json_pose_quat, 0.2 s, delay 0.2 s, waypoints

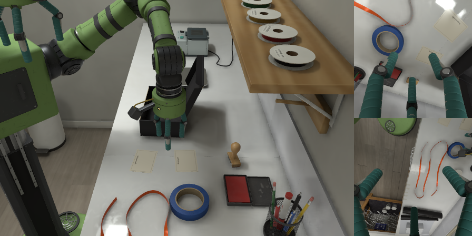R 347 40 487, 0 0 -100, 0 100 0, 102. L 466 286 192, 0 0 -100, -98 -19 0, 59. Camera 948 -150 742, -58 56 -60, 69 72 0
{"right": {"position": [0.347, 0.040, 0.487], "rotation": [0.001, -0.001, 1.000, 0.001], "gripper": 0.102}, "left": {"position": [0.466, 0.286, 0.192], "rotation": [0.001, 0.770, -0.638, -0.001], "gripper": 0.059}}

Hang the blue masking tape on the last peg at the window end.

{"left": {"position": [0.490, 0.284, 0.129], "rotation": [-0.003, 0.869, -0.496, 0.000]}}
